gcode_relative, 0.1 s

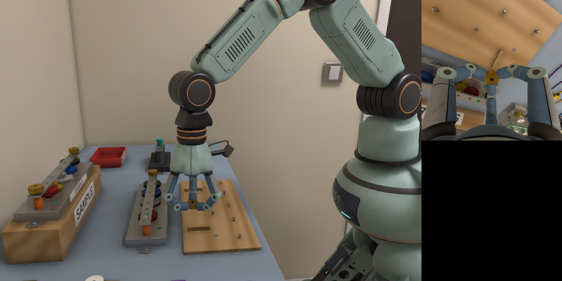R 500 186 908, 0 0 -100, 6 100 0, 19, tips 0 -18 132, 16 9 132, -15 8 132. Base. Camera 507 792 1236, -7 -96 -28, -100 7 1

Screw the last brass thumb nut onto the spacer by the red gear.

G91 G1 X10.2 Y3.5 Z4.1 A0.0 B0.0 C9.9 S3.9
